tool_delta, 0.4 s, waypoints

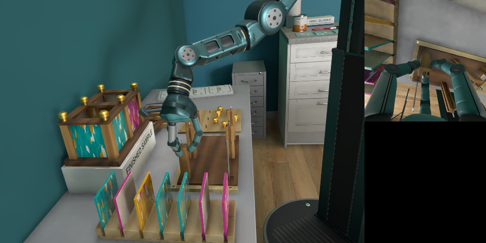R -44 406 739, -1 100 0, 44 1 90, 26, tips 0 -21 153, 19 11 153, -18 10 153. Base. Camera 525, -4 40 91, 99 11 0

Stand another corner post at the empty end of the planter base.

R500500501500500500509t500495500i505503500m495503500 B500500500
